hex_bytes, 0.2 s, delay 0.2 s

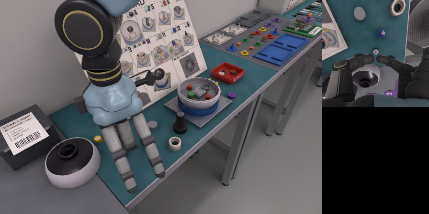R -106 390 331, 1 100 0, 50 0 -87, 4, tips 0 -15 158, 30 125 157, 0 13 160, -30 125 157. Camera 439, -3 66 75, 100 4 0

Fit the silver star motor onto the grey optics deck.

7FF800800800800800F84800800800800800800800800800800800800
